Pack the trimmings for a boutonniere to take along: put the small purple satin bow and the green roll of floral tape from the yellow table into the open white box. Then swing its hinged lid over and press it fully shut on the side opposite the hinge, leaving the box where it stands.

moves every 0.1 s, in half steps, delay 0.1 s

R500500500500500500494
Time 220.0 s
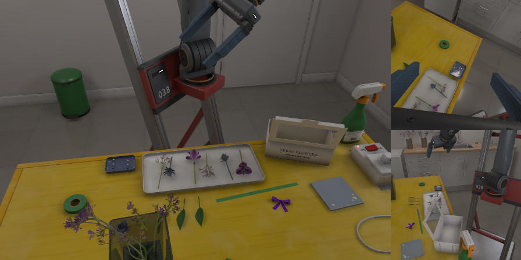C537 R496582440428565475457487589128e499524551

R511512493502496498500
R526530481503490494485
R545550470507486491500
R558566460509480489490
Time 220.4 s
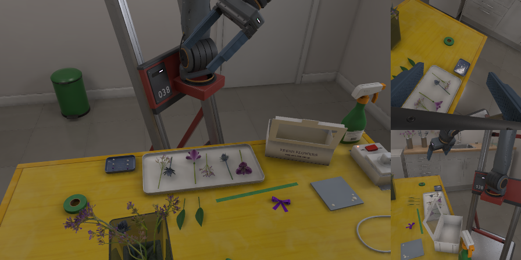C537 R500587437431567473453487587113e499524549

R568576455511476487500
R570576455511476485490
R572578453510476483500
R572578453510474483495
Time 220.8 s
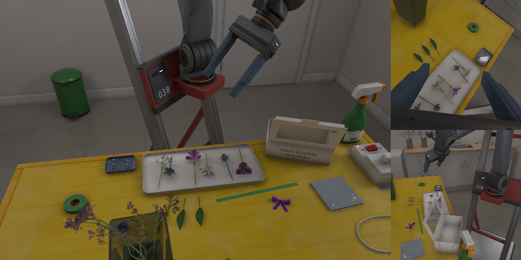C537 R514603428442575469438485577093e504524541

R570578455510474483500
R572578455511474485500
R572578455511474485500
R572578455510476483500
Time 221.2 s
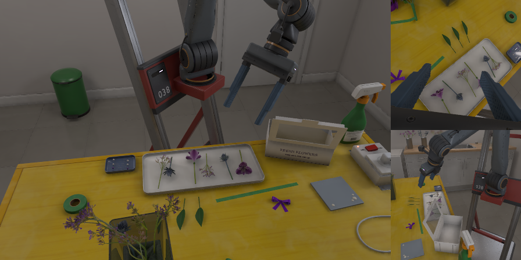C537 R532622417459585466422486561088e512526528

R570576455510476483500
R572576457510474483500
R572578457510474483500
R572576455511476485500
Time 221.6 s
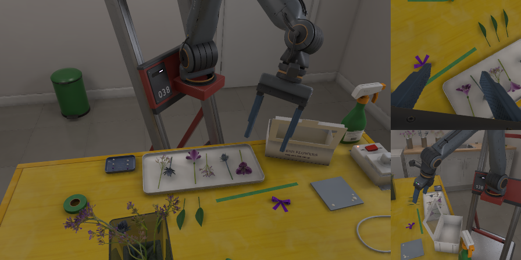C537 R545637409473591467412491547088e517528518

R570574457511476485500
R566572459511476485500
R555560467509480487500
R540544474505486489500
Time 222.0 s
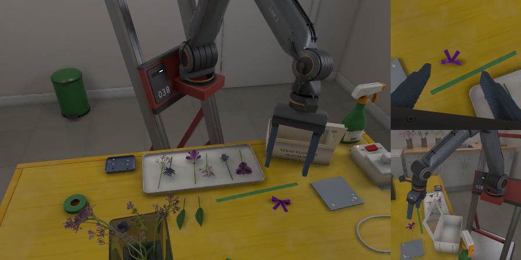C537 R560653400488595472405497530088e524534504

R523522486501492492500
R509508493500496496500
hold
hold
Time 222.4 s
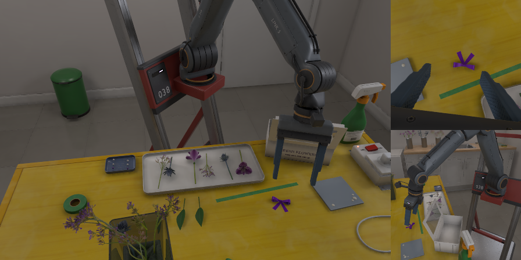C537 R564657398493596473403500525088e527537499

R487516495500500500497
R477534490500500500493
R475548488
R479550488500500500485
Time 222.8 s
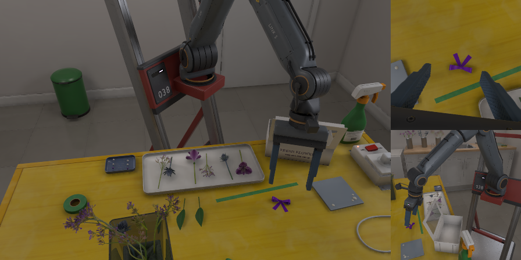C537 R561663396493596473403500525083e526539496

R483552490
R489546491500502500495
R495538494
R498530496
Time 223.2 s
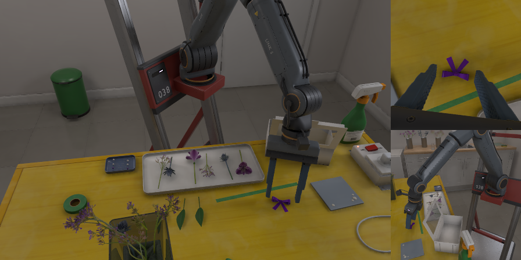C537 R558672394493596474403500526068e527541491

R500518498
hold
hold
R500498500500500500472
hold
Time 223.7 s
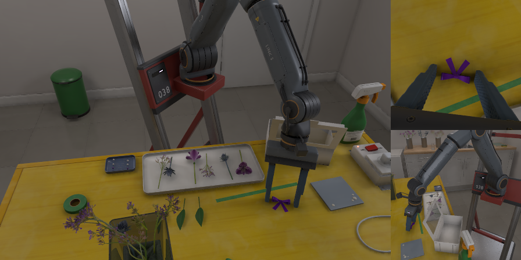C537 R558676394493596473403500526068e528543489

hold
hold
hold
hold
hold
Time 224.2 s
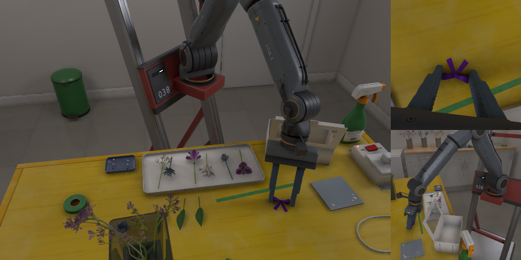C537 R558675394493596473403500526044e528543489

hold
hold
hold
R500472504498500500500
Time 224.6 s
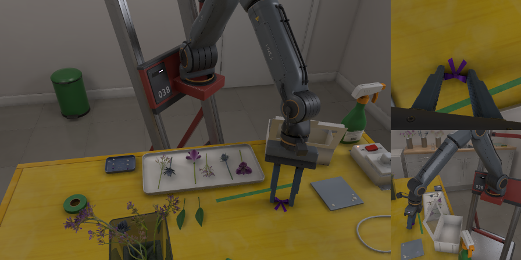C537 R558675394493596473403500526041e528543489

R501440510496498500500
R502412520496498500497
R503404528496500502496
R502398540494500503508
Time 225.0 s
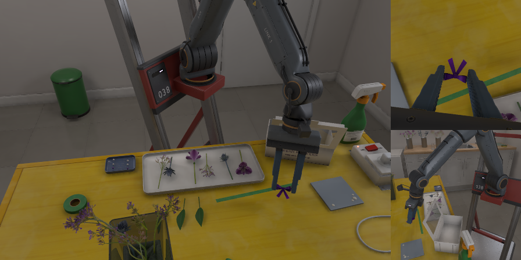C537 R558659397493595470403500525041e524536500

R501402548494500503500
R499406556496500502500
R500412562496500502500
R498412566496500500500
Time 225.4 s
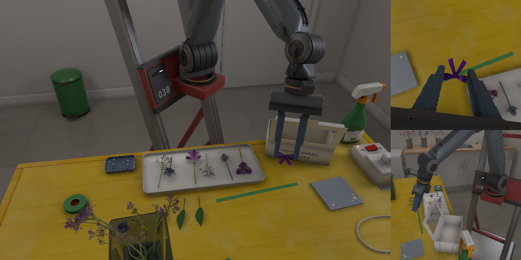C537 R558638409491594466403500525040e517528518

R499416568496500500500
R499416570496500502500
R501418572496500502500
R505426578494500503500
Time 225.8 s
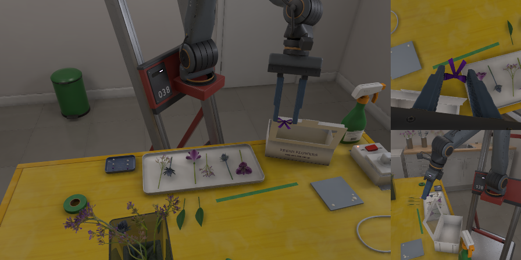C537 R558622422491592462403500525039e510525531

R510442581494500503500
R518470581494498503500
R523504576492498503500
R532542565492500503500
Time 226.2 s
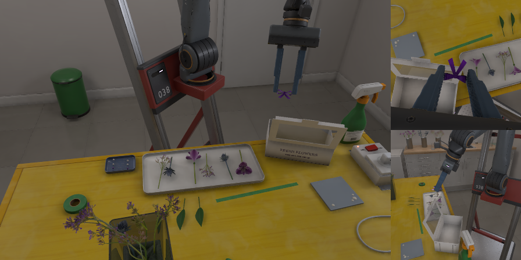C537 R561612440489590457403500524039e500524546

R535570555492500501500
R538590543494500501500
R535596535494498501500
R534598523496498500500
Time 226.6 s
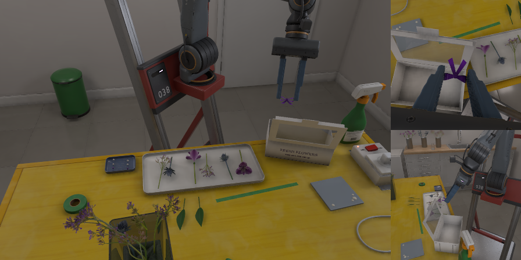C537 R568628451488586451403500524039e499524546

R530592519496498500500
R523572512496500500500
R515548509
R508524503
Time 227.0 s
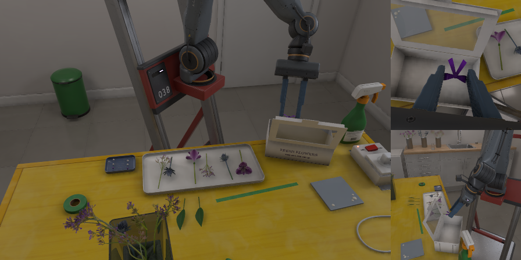C537 R574645454487584448403500524039e509524539

hold
hold
hold
R497528492
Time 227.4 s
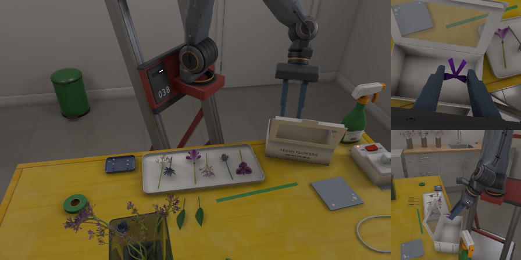C537 R574647455488585448403500524039e512525538

R495558486
R494576484
R497578488
R497574492
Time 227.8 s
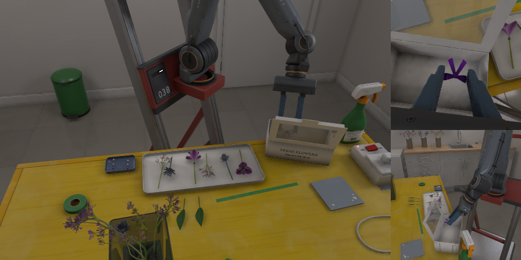C537 R574660452487585448403500524039e518526533

R498562496
R498546498
R500534498500500500519
R500516500
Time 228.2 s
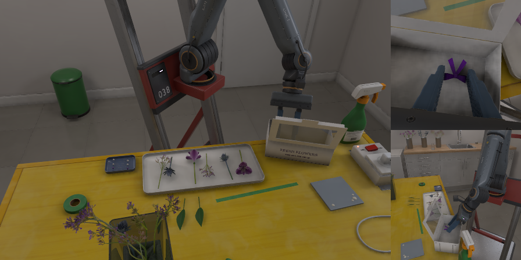C537 R573673451487585448403500524039e529529525

hold
R500500500
hold
R500500500
hold
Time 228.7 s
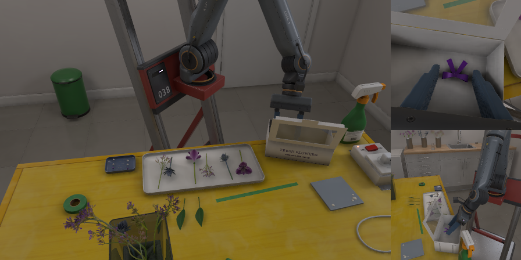C537 R573673451487585448403500524058e530529525

hold
R500472500
R500442500
R500414500
R500400498
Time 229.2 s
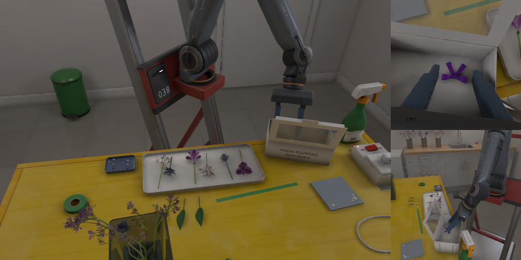C537 R573665451488585448403500524058e525528528

R497388492500500498500
R499390486497500494504
R500390476491498487500
R499392468484498481508
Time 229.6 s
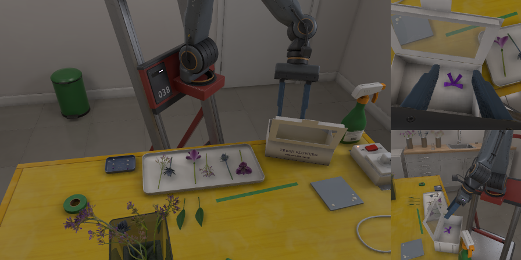C537 R573639448492584446403506523058e506524541

R490398461484500481500
R480410456485502485504
R453430448487506489500
R428450441489510493504
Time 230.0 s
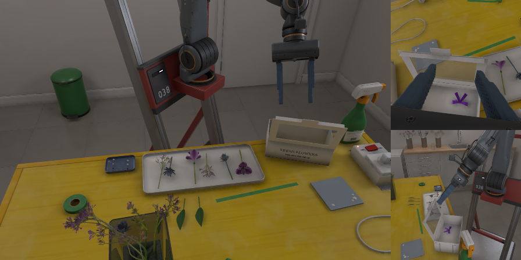C537 R568620439501578437405520523070e495525550

R412472438492514497500
R404486441494516501504
R400498443496516504500
R398504445499516506503
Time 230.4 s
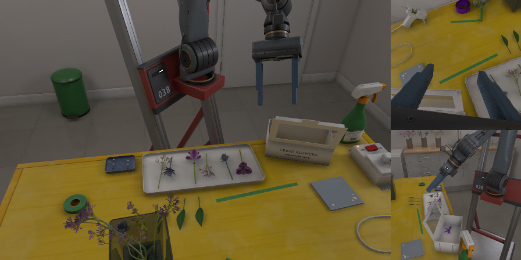C537 R551615427496576435407522531078e495525554

R397510448499518506500
R397514450501518506503
R397520452503518506500
R395524454503516506503
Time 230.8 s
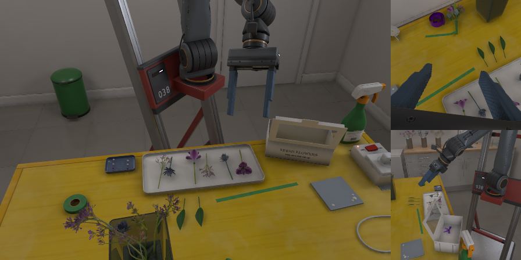C537 R529618416486576436411519542084e498525552

R395526456503516506500
R394526460503516506504
R394530464505516506500
R392532468505516506503
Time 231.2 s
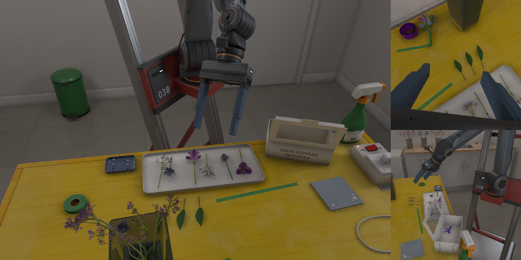C537 R506623407477577440416515552091e502524545

R395534470505514506500
R393536474505512506500
R393538476506512503500
R394540480506512503500
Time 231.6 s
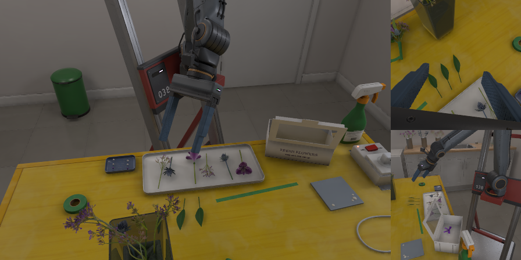C537 R483630401469578446421510560094e503525534

R396542484506512503500
R396542486504512504500
R394542488504510504500
R397544490506510503500
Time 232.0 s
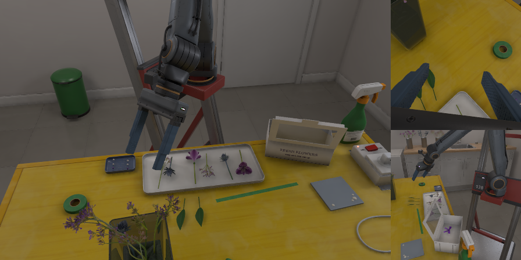C537 R460639397464580452426507567094e500526522

R395546492506510503500
R395546494504510502500
R397544496504508502500
R397546496504508502500
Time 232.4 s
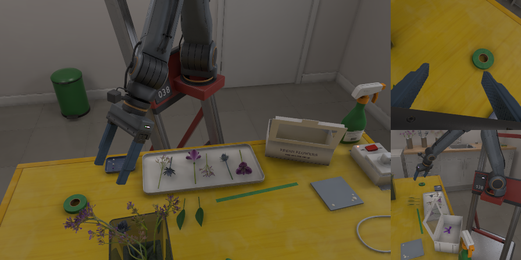C537 R435649395460582459431503572094e491531507

R401546499504508502500
R410544501502506502500
R430534501502504502500
R450522501
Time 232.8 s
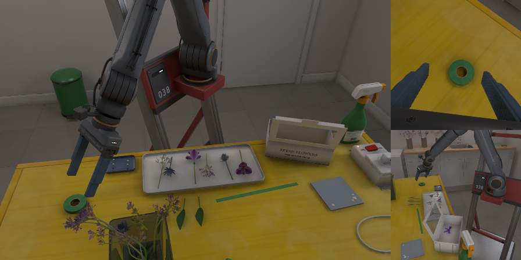C537 R417658395458582462434501575094e484535500

R476510500500502502500
hold
R500498500
hold
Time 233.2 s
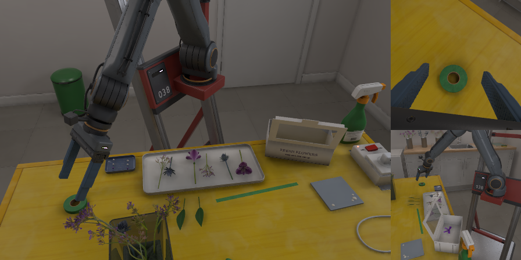C537 R413660395457582463435500576094e481537497

R500502500500500500496
R500520496
R497540494500500500490
R495550494
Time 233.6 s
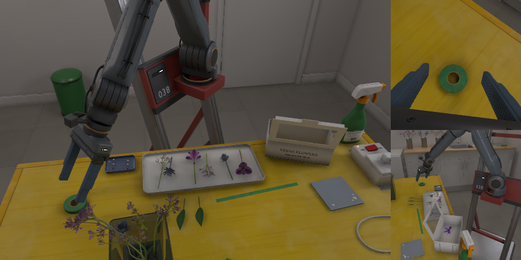C537 R412664394457582463435500576084e479539494

R495546494500500500496
R495542494
R496534496
R498520498
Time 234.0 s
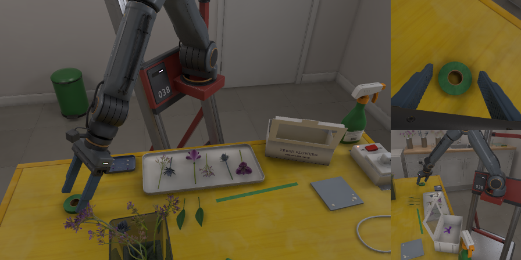C537 R411673393457582463435500576080e477542490

hold
hold
R500500500500500500476
hold
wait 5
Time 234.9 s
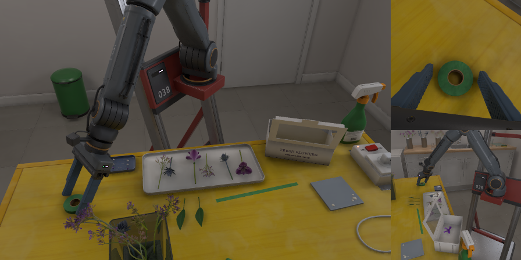C537 R411674393457582463435500576080e476543488

hold
R500500500500500500491
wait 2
R504470502496502502504
R512440503492502503500
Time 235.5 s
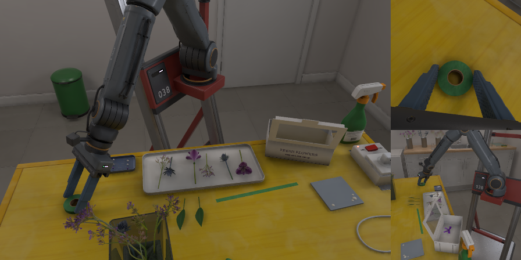C537 R411672393456582462435500576061e477542490

R529416505490502503500
R545412508492502503500
R565414512492500503500
R582430512494496503500
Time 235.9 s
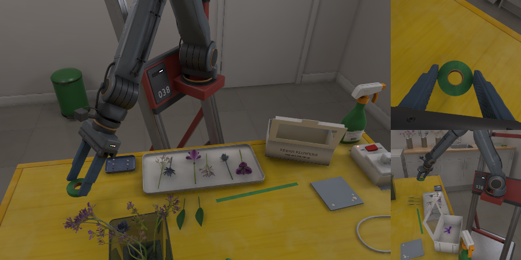C537 R419656394454578458436504577062e483536499

R594448513496492500500
R602462514498490498500
R606468516500490498500
R608470516500490498500
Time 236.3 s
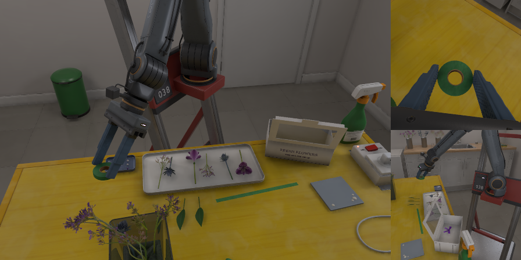C537 R442644398456577453431505572062e495528515

R608470516498488498500
R608472516498486498500
R608472516498486496500
R608472516498486496500
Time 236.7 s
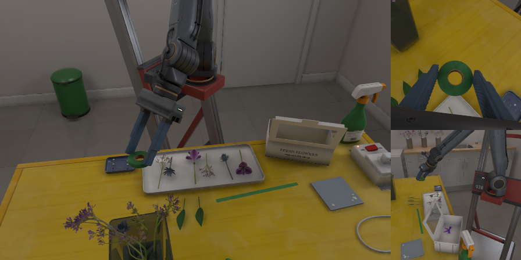C537 R465638402461576448425507566062e501525527

R608470518496486496500
R608472520496484496500
R606472520496484496500
R607474522498484496500
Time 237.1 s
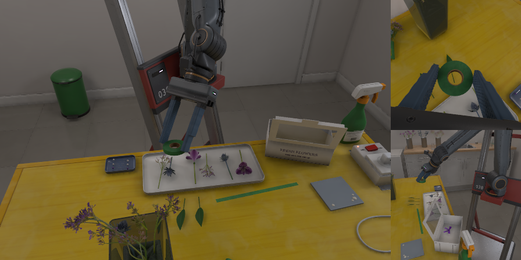C537 R485632405468575442419510558062e503524536

R609474526498482496500
R609474528496482496500
R607476530496482496500
R608476532497482494500
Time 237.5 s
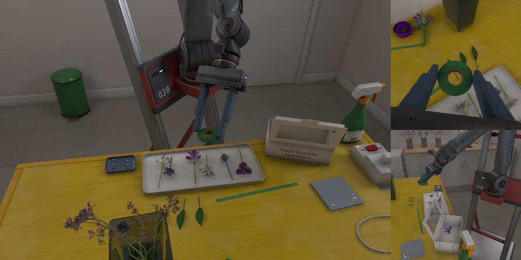C537 R508626411476573436413513548062e502524546

R606478534497480494500
R606478536497480494500
R608478538497480494500
R608478540499480494500
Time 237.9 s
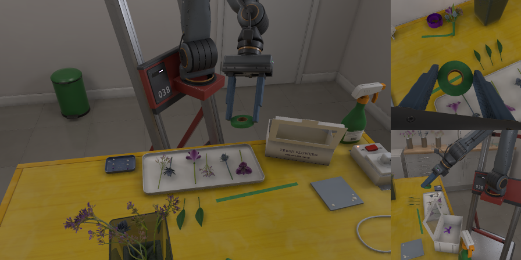C537 R534620420489572431407518533062e497525554

R607480544499480494500
R605480544499480494500
R605484546500480496500
R605490546502480496500
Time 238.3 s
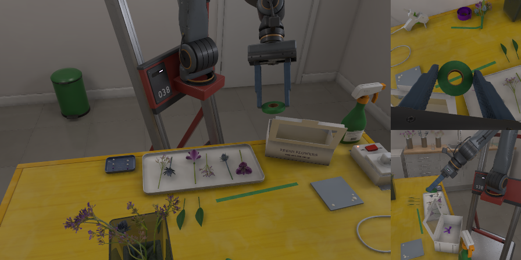C537 R556616430501571430404521520062e493525555

R605500548504482498500
R603510548506482499500
R601526547508484503500
R595542543513488505500
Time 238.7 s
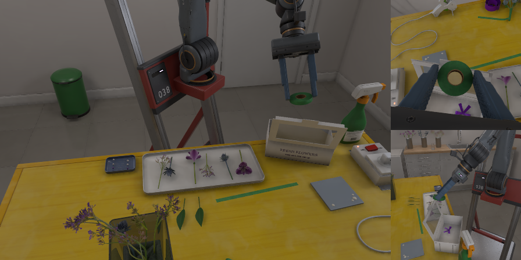C537 R578618441509574433402520509062e495525549

R584564536515492509500
R565580528515496515500
R544594518514500517500
R525596512514502517500
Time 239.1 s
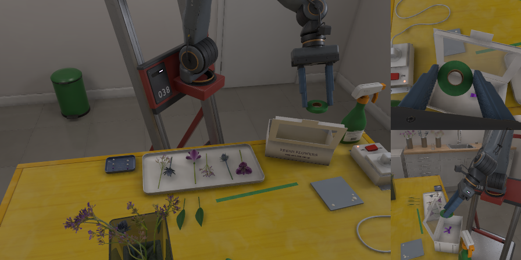C537 R591632447504580440401510507062e507524540

R511578507511502515500
R504556502507504511500
R500528500
R500510500
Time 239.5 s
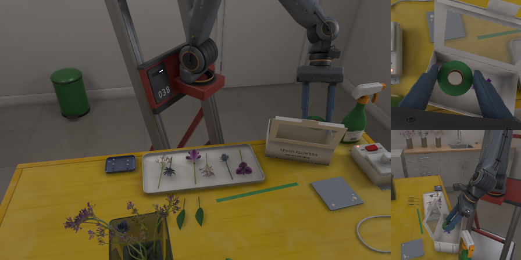C537 R594647448494584446401500510062e522527532

hold
hold
R499526494
R499554490500498500500
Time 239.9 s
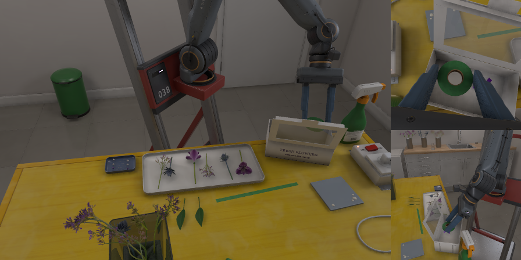C537 R594648448495584446401500510062e523527531

R499574490
R497576492
R497574492
R497564494
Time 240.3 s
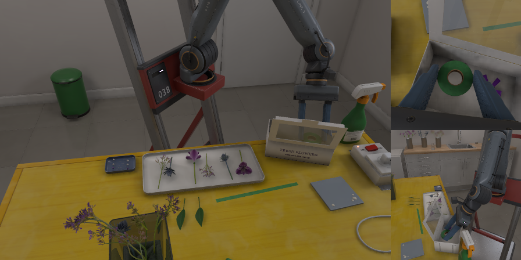C537 R593663446495584446400500510062e531530526

R500550498
R500534500502500500510
R500516500
R500504498500500500500
